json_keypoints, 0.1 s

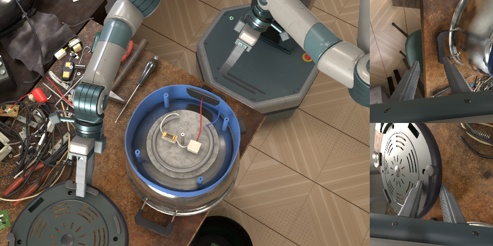R 994 -113 113, 65 22 -72, -68 -24 -69, 36. L 466 27 110, 45 -19 -87, 89 14 43, 50. Camera 1084 257 1270, -31 -19 -93, -53 85 0
{"right": {"points": [916.2, -139.7, 200.3, 1013.5, -106.2, 132.6, 975.5, -119.4, 94.3]}, "left": {"points": [411.8, 50.2, 214.7, 497.5, 32.2, 125.5, 434.9, 22.3, 95.0]}}

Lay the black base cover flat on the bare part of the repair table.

{"right": {"points": [916.0, -139.7, 171.2, 1001.9, -110.3, 92.0, 988.3, -115.0, 78.1]}, "left": {"points": [411.7, 50.2, 214.8, 497.5, 32.2, 125.5, 434.8, 22.3, 95.1]}}
